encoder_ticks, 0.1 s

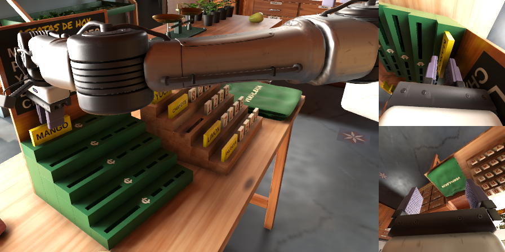R joints 122 63 -97 130 -65 98 -113, 359 -269 429, 0 0 -100, 0 100 0, 94. L joints 86 70 -94 75 89 -74 -71, 542 586 213, 13 3 -99, 96 24 13, 22. Torso joints 466. Camera -179 747 573, 68 -54 -49, -62 -78 1
3434,2766,950,3522,1309,3160,766,94,3026,2848,975,2900,3055,1201,1242,22,466

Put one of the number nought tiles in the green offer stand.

3435,2767,950,3522,1309,3161,765,94,3051,2852,991,2953,3051,1152,1300,22,466
